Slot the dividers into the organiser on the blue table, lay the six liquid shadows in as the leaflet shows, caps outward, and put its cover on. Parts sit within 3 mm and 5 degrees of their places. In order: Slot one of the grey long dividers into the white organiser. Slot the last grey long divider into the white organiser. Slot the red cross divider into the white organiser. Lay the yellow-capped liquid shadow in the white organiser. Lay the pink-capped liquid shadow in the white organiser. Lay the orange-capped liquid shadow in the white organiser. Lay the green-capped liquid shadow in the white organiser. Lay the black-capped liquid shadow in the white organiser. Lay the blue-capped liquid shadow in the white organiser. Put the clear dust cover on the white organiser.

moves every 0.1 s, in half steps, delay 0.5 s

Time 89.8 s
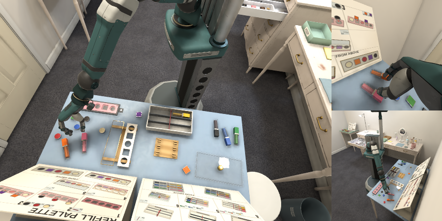C562 R419678317512589456404500473033t515523625i521570626m504571625e484572398

hold
R513524502500498500500i500501500m500501500
R521548502
R521566502
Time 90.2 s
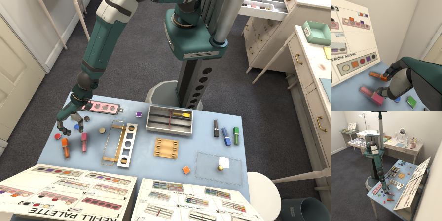C562 R418678317512588454403500476033t515523625i521570626m504571625e483573398

R511564501
R506558501
R502544501
R502524501
R500508500
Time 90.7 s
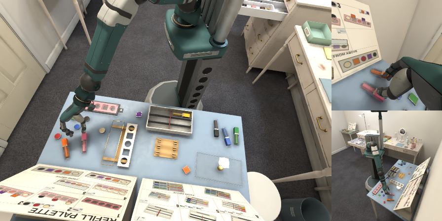C562 R421683317512588454403500475033t515523625i521571626m504571625e483575397

R502502501500500500500
hold
Rt500506500i500494500m500495500
hold
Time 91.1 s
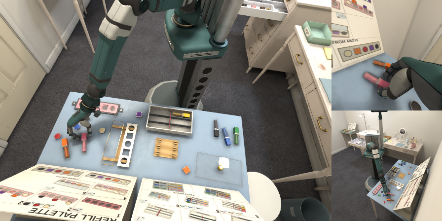C562 R422694317513588454403501474033t515523625i521571626m504571625e481583395

R500502500t500505500i500494500m500495500
Rt500505500i500494500m500495500
Rt500504500i500494500m500495500
Rt500504500i500494500m500495500
